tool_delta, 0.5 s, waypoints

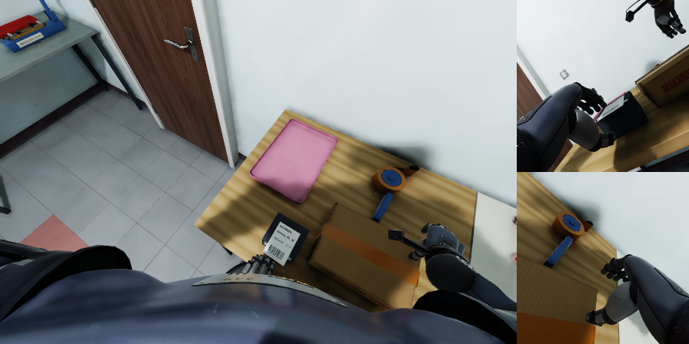R 464 612 113, 21 98 1, 67 -14 73, 74, tips 16 2 125, 21 92 125, 4 91 125, -12 93 122, -28 94 108. L 24 677 48, 41 64 65, -35 77 -54, 47, tips 15 -16 124, 21 -78 126, 4 -78 125, -13 -79 121, -28 -81 109. Base. Head 7 60. Camera 758, 0 87 50, 100 0 0

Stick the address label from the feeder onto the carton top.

R458447499487524435501t500499500i500500500m500500500r499500499l500500500 L500500499500500500501t500501500i500500500m500500500r500499500 B500500500
